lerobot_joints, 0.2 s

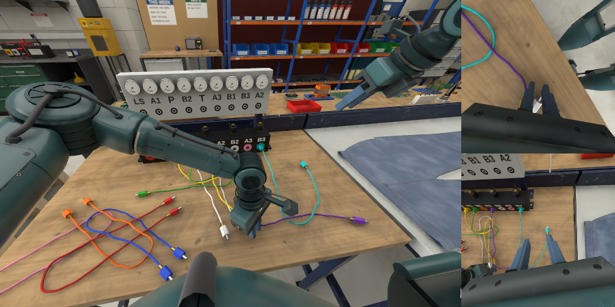R joints 115 78 -83 107 96 -88 17, 459 -372 301, 51 13 -85, 25 -97 1, 32. L joints 102 -3 -111 102 105 -59 -40, 296 -105 29, -13 -12 -98, -67 74 0, 15. Torso joints 336. Base. Camera 114 -12 455, 77 -11 -63, -15 -99 0
{"right_j1.pos": 115.3, "right_j2.pos": 78.0, "right_j3.pos": -82.9, "right_j4.pos": 107.4, "right_j5.pos": 95.6, "right_j6.pos": -88.2, "right_j7.pos": 16.5, "right_grip.pos": 29, "left_j1.pos": 102.3, "left_j2.pos": -2.8, "left_j3.pos": -111.0, "left_j4.pos": 101.8, "left_j5.pos": 105.3, "left_j6.pos": -58.7, "left_j7.pos": -40.3, "left_grip.pos": 14, "t1.pos": 336.4, "forward.pos": 0.0, "left.pos": 0.0, "turn_left.pos": 0.0}

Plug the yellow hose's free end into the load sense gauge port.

{"right_j1.pos": 115.3, "right_j2.pos": 78.0, "right_j3.pos": -82.9, "right_j4.pos": 107.4, "right_j5.pos": 95.6, "right_j6.pos": -88.1, "right_j7.pos": 16.5, "right_grip.pos": 29, "left_j1.pos": 100.5, "left_j2.pos": -4.0, "left_j3.pos": -111.8, "left_j4.pos": 99.5, "left_j5.pos": 104.4, "left_j6.pos": -58.5, "left_j7.pos": -41.6, "left_grip.pos": 14, "t1.pos": 336.4, "forward.pos": -0.1, "left.pos": 0.0, "turn_left.pos": 0.0}
